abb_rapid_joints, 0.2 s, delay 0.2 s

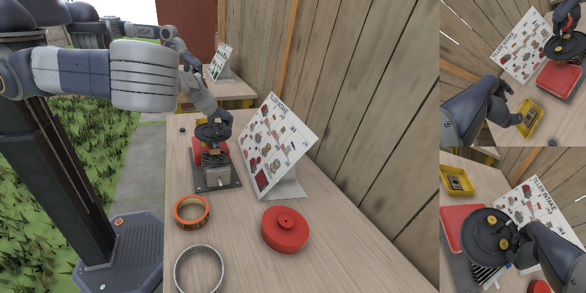R joints 30 91 -110 97 58 -44 51, 513 -41 218, 1 -3 -100, 83 55 -1, 6, tips 16 36 122, 14 72 125, 6 43 71, -10 41 63, -21 39 57. L joints 84 96 -91 108 96 -50 -1, 460 306 323, 0 0 -100, -91 41 0, 30, tips 15 -16 125, 15 -78 125, 7 -44 74, -10 -40 66, -21 -39 60. Torso joints 635. Base. Camera 381 -687 606, 17 81 -56, 98 -20 1
T_ROB_R: MoveAbsJ [29.8,91.3,-109.7,97.3,58.1,-43.6,50.7], vmax, fine, tool0;
T_ROB_R: g_MoveTo 5.9;
T_ROB_R: Set_thumb [15.6,36.4,121.8];
T_ROB_R: Set_index [14.0,71.7,125.0];
T_ROB_R: Set_middle [6.2,42.8,70.6];
T_ROB_R: Set_ring [-9.9,40.6,63.4];
T_ROB_R: Set_little [-21.1,39.4,57.3];
T_ROB_L: MoveAbsJ [84.0,95.8,-90.8,107.7,96.1,-50.3,-1.3], vmax, fine, tool0;
T_ROB_L: g_MoveTo 30.3;
T_ROB_L: Set_thumb [14.8,-15.6,124.7];
T_ROB_L: Set_index [15.0,-78.2,125.4];
T_ROB_L: Set_middle [6.5,-43.7,73.9];
T_ROB_L: Set_ring [-10.2,-40.2,66.3];
T_ROB_L: Set_little [-21.0,-38.7,59.5];
Set_torso [634.7];
Set_base [0.0,0.0,0.0];

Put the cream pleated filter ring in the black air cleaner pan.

T_ROB_R: MoveAbsJ [28.2,93.5,-111.4,99.2,57.5,-42.4,56.3], vmax, fine, tool0;
T_ROB_R: g_MoveTo 0.0;
T_ROB_R: Set_thumb [16.9,48.9,118.6];
T_ROB_R: Set_index [17.6,49.6,119.7];
T_ROB_R: Set_middle [6.2,43.0,64.7];
T_ROB_R: Set_ring [-9.9,40.9,58.9];
T_ROB_R: Set_little [-20.8,40.8,54.1];
T_ROB_L: MoveAbsJ [84.9,96.0,-90.2,108.2,96.6,-50.5,-1.7], vmax, fine, tool0;
T_ROB_L: g_MoveTo 30.1;
T_ROB_L: Set_thumb [14.8,-15.6,124.8];
T_ROB_L: Set_index [15.0,-77.7,125.6];
T_ROB_L: Set_middle [6.6,-43.9,73.6];
T_ROB_L: Set_ring [-10.3,-40.3,66.2];
T_ROB_L: Set_little [-20.9,-39.2,59.3];
Set_torso [632.7];
Set_base [0.2,0.1,0.1];
